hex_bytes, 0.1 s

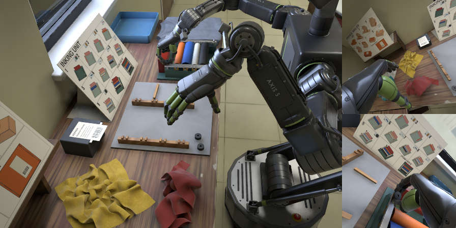R -52 736 1159, -1 100 0, -99 -1 14, 17, tips 15 30 124, 24 61 125, 6 62 126, -10 40 60, -21 39 55. L 31 500 553, -1 100 0, 99 1 10, 96, tips 15 12 123, 21 -106 124, 4 -106 125, -13 -107 122, -28 -104 102. Base. Camera 829, -3 67 74, 100 5 0

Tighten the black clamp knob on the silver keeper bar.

8048057FF7FA7FEA89FA9800800800800800800800800800800800800800800800800800800800800800000800800800800800800800800800800800800800800800800800800
